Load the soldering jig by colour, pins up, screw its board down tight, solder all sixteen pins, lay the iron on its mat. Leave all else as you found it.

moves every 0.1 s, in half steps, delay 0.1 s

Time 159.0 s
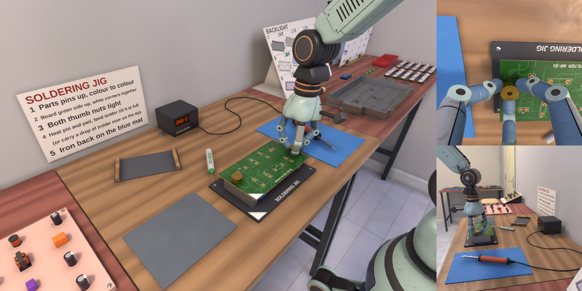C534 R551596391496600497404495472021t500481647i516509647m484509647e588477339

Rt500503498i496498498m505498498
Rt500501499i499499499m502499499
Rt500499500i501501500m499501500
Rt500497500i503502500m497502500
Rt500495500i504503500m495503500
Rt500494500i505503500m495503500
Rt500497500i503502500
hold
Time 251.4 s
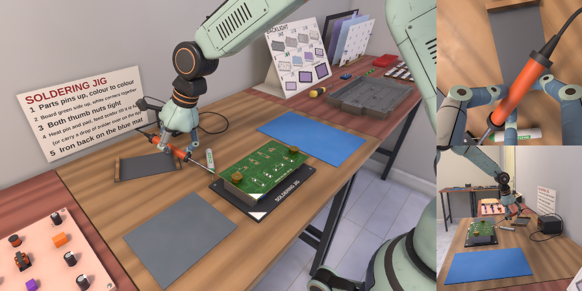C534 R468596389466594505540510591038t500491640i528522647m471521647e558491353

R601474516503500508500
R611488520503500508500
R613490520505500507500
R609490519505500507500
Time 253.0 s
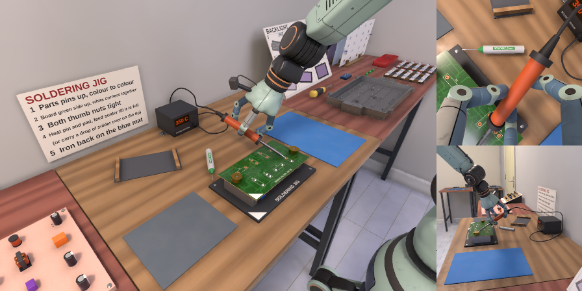C534 R516587397454588511538509592038t500491640i528522647m471520647e587477340

hold
hold
hold
hold
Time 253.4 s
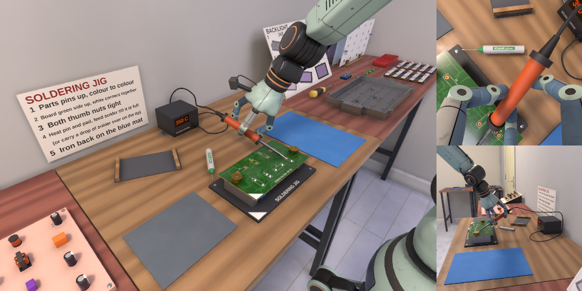C534 R516587397454588511538509592038t500491640i528522647m471520647e587477340

hold
hold
hold
hold
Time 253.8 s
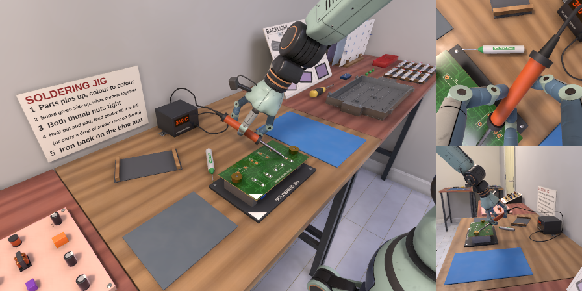C534 R516587397454588511538509592038t500491640i528522647m471520647e587477340

hold
hold
R491488497
R479476496500500498500
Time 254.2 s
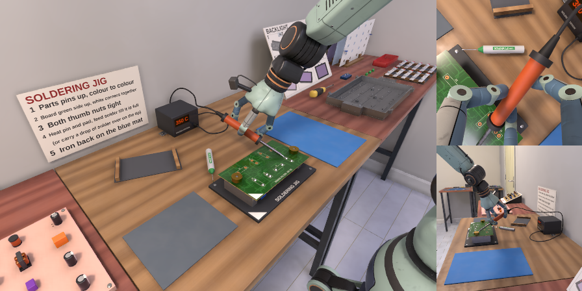C534 R516587397454588511538509592038t500491640i528522647m471520647e587477340

R443484490499500496500
R408496486497500494500
R389506483497500492500
R389508481497500492500
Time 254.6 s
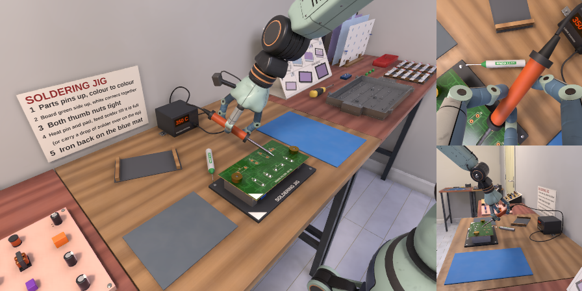C534 R508585396456589510539509592038t500491640i528522647m471521647e584478342

R389508480495500493500
R389510480495500493500
R395524480497500492500
R410538484497500494500
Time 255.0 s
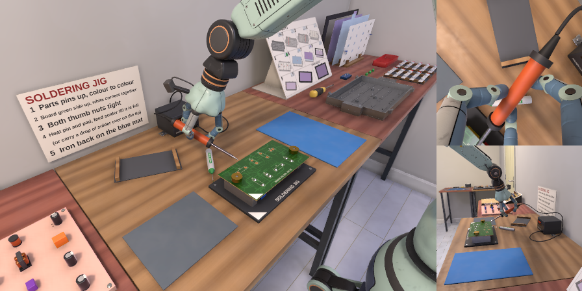C534 R480587391463593507539509591038t500491640i528522647m471521647e568485350

R444554492497500494500
R479560498497500496500
R498548500
R502530502498500500500
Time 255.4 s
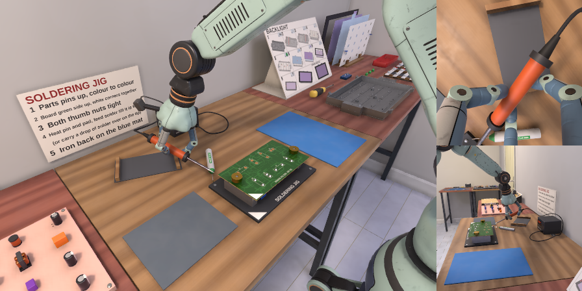C534 R467597389468595505540509591038t500491640i528522647m471521647e554494354

R502516500
R500508500
hold
hold
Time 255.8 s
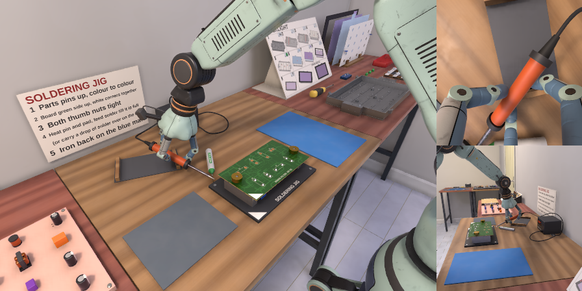C534 R468602389468595504540510591038t500491640i528522647m471520647e553495355

hold
hold
hold
hold
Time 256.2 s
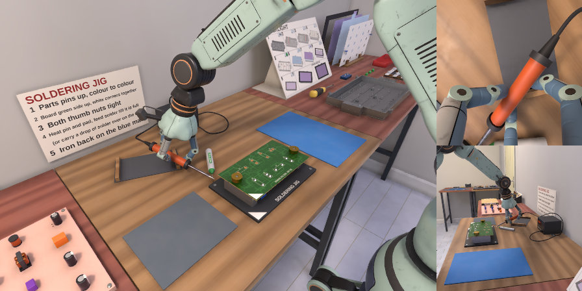C534 R468602389468595504540510591038t500491640i528522647m471520647e553495355

hold
hold
hold
R500484500502500502500
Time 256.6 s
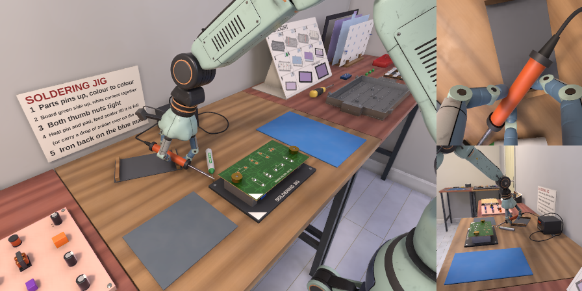C534 R468602389468595504540510591038t500491640i528522647m471520647e553495355

R504464497503500504500
R513436494504500509500
R526418489507500515500
R550432483509500515500
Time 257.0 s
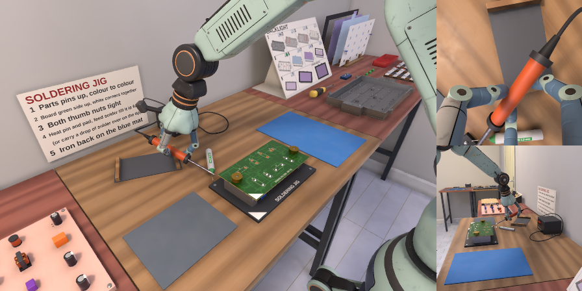C534 R469595389465593505540510591038t500491640i528522647m471520647e557491353

R567464478506500511500
R562490481504500509500
R542504486503500508500
R523510492503500504500
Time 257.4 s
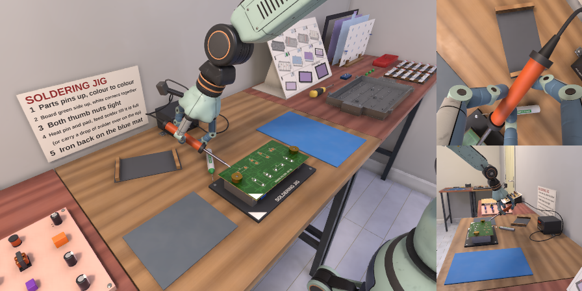C534 R481585385456589510539509592038t500491640i528522647m471520647e573482346

R509510496
R502508500
R500506500
R498504500
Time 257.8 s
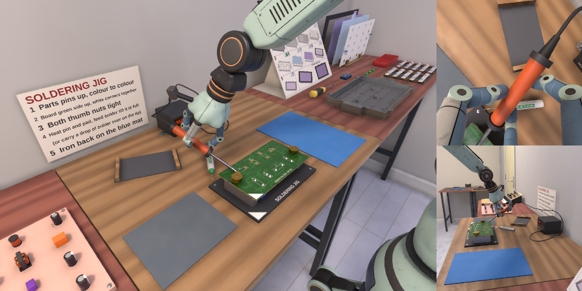C534 R484587384454588511539509592038t500491640i528522647m471520647e575481345

hold
R500500500
hold
R500500500500500502500
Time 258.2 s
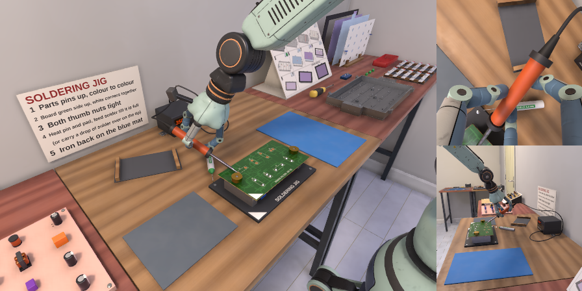C534 R483588384454588511539509592038t500491640i528522647m471520647e574481345

hold
hold
hold
hold
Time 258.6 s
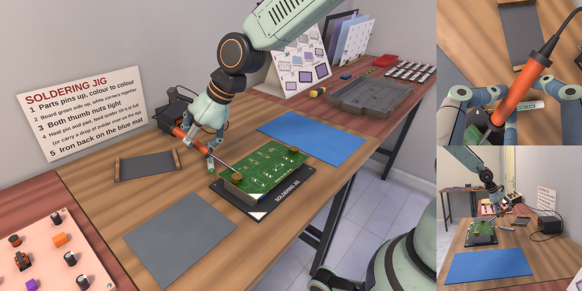C534 R483588384454588511539509592038t500491640i528522647m471520647e574481345

hold
hold
hold
hold
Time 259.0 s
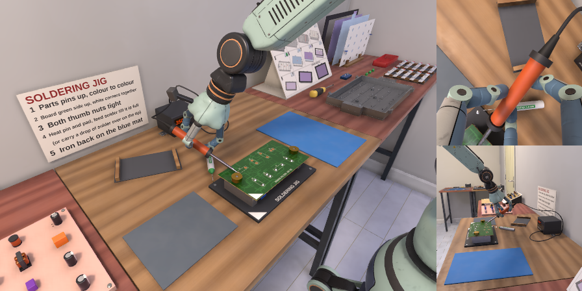C534 R483588384454588511539509592038t500491640i528522647m471520647e574481345

hold
hold
R496490501500500500500
R487482504499500496500
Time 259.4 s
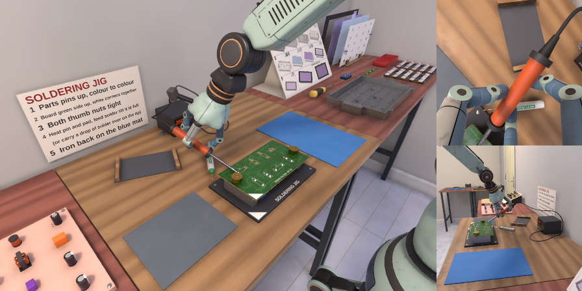C534 R483588384454588511539509592038t500491640i528522647m471520647e574481345

R456488514497500492500
R427506525494500489500
R429540525493500485500
R448564517493500485500
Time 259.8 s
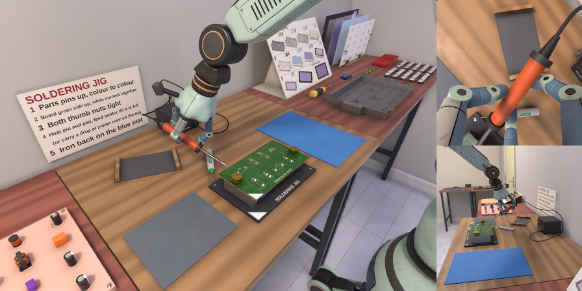C534 R475586387459591509539509592038t500491640i528522647m471520647e567485348

R473564509494500491500
R491554504497500494500
R500536502497500496500
R500520500
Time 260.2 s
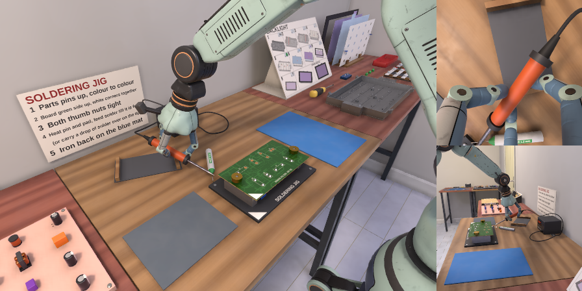C534 R468599389467594505540509591038t500491640i528522647m471520647e554494354

R500510500
R500506500
hold
hold
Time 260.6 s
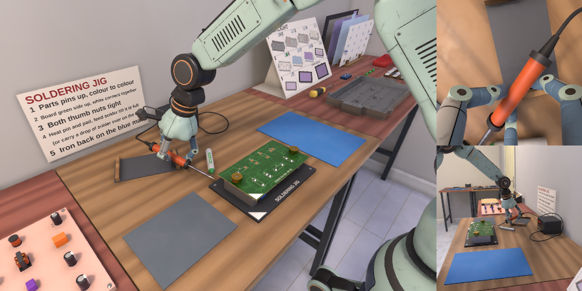C534 R468602389468595504540510591038t500491640i528522647m471520647e553495355

hold
hold
hold
hold
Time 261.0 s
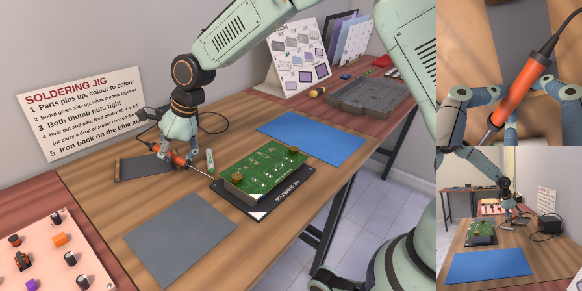C534 R468602389468595504540510591038t500491640i528522647m471520647e553495355

hold
hold
hold
R500482500502500502500
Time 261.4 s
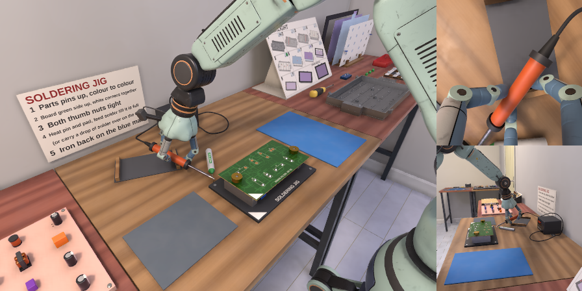C534 R468602389468595504540510591038t500491640i528522647m471520647e553495355

R504460499503500504500
R518432497504500509500
R538418495506500513500
R564436496507500515500
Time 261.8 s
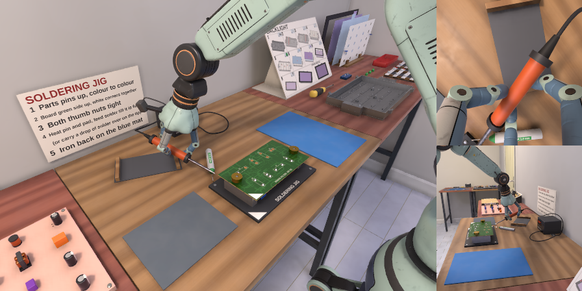C534 R468597389466594505540509591038t500491640i528522647m471520647e558491353

R585468499506500513500
R577492500506500509500
R555504500503500508500
R528510499
